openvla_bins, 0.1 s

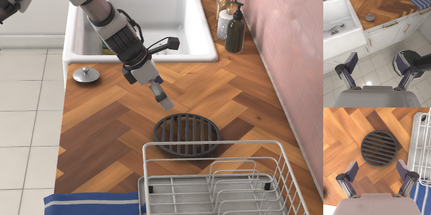R 8 -30 1340, 48 62 62, 24 59 -77, 96. L -623 -316 1577, 73 67 14, -38 57 -73, 96. Camera 920, 4 -80 -60

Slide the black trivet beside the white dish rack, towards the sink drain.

done
